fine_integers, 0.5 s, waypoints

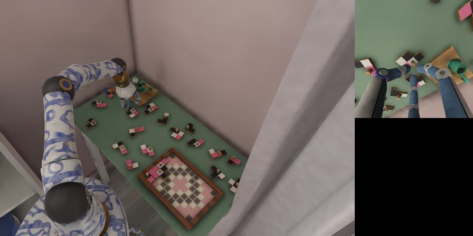R 667 -108 825, 9 -10 -99, 87 -48 13, 18, tips 0 -17 146, 15 8 146, -15 8 147. Base. Camera -230 -248 1784, 64 -7 -77, -7 -100 3
66654,-10789,82459,25958,15186,354,1783,0,-1674,14608,1459,832,14640,-1504,837,14675,0,0,0

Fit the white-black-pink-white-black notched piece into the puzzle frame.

66781,-11279,78867,25949,15179,383,1802,0,-1597,14607,1365,781,14638,-1445,869,14672,15,1,-3
